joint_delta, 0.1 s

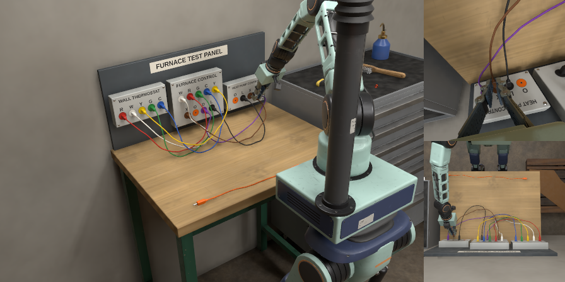R joints 33 48 15 88 15 14 -41, 705 -220 94, 57 0 -82, -1 100 0, 11. Torso joints 407. Base. Camera -622 742 785, 77 -42 -48, -51 -86 -6

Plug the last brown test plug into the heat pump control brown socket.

R492507494485499505505495 B500500500
